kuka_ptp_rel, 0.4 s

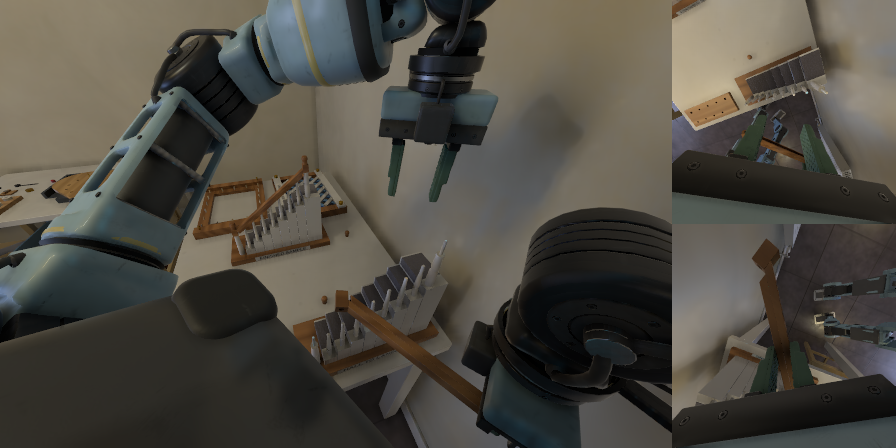R joints 153 9 -110 118 -60 70 -2, 331 -17 295, 4 -11 -99, -99 -12 -2, 17. L joints 144 38 -88 99 -62 106 -86, 440 176 452, 0 0 -100, 47 -88 0, 46. Torso joints 435. Base. Head 44 38. Camera 161 60 608, 57 55 -62, 69 -72 0

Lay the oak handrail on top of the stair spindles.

R: PTP_REL {A1 0.66, A2 0.68, A3 2.34, A4 -8.33, A5 10.62, A6 -1.13, A7 17.96}
R: GRIP(0.0)
L: PTP_REL {A1 0.23, A2 -0.11, A3 0.09, A4 -0.19, A5 0.08, A6 0.17, A7 -0.01}
L: GRIP(39.6)
SET_torso({t1 -1.2})
